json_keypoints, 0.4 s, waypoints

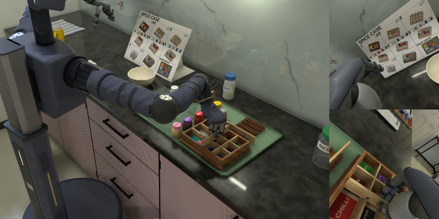R 370 -601 70, -9 -3 -100, -21 -98 5, 0, tips 14 40 125, 23 54 126, 6 55 125, -10 43 56, -22 42 51. L 479 149 334, 0 0 -100, -100 0 0, 96, tips 15 12 123, 21 -106 124, 4 -106 125, -13 -107 122, -28 -104 102. Base. Camera -621 -1148 960, 63 52 -57, 64 -77 0
{"right": {"points": [380.4, -597.3, 189.6, 372.2, -591.4, 69.6, 368.1, -611.1, 70.6], "thumb": [14.5, 39.5, 124.5], "index": [23.4, 54.1, 125.5], "middle": [6.0, 55.2, 125.1], "ring": [-9.8, 42.5, 55.8], "little": [-22.1, 42.1, 51.0]}, "left": {"points": [479.2, 149.0, 453.6, 421.2, 148.9, 333.6, 537.2, 149.0, 333.6], "thumb": [15.1, 12.0, 123.1], "index": [21.1, -105.7, 124.2], "middle": [4.0, -106.2, 125.3], "ring": [-12.5, -106.9, 121.6], "little": [-28.1, -104.4, 102.2]}, "base": [0.0, 0.0, 0.000]}

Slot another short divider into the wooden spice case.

{"right": {"points": [382.1, -596.4, 179.8, 373.1, -591.3, 59.9, 368.9, -610.8, 61.0], "thumb": [16.9, 54.8, 119.2], "index": [21.4, 45.0, 121.8], "middle": [5.5, 49.2, 122.7], "ring": [-9.9, 42.0, 56.3], "little": [-21.6, 41.7, 51.4]}, "left": {"points": [479.2, 148.9, 453.5, 421.3, 148.9, 333.5, 537.3, 148.9, 333.5]}, "base": [0.0, 0.0, 0.001]}
